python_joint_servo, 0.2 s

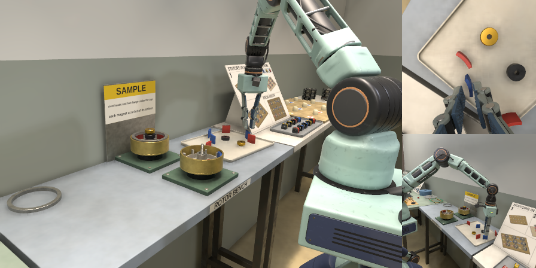R joints 34 43 -27 83 21 59 -16, 387 -445 67, 0 0 -100, 76 66 0, 17. Torso joints 281. Base. Camera 61 640 358, 42 -86 -29, -89 -45 4
arm.servo_j([0.591, 0.751, -0.469, 1.442, 0.367, 1.036, -0.284])
arm.gripper.move(0.017)
torso.move(0.281)
base.move(0.000, 0.000, 0.000)

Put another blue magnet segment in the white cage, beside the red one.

arm.servo_j([0.590, 0.753, -0.467, 1.446, 0.367, 1.029, -0.287])
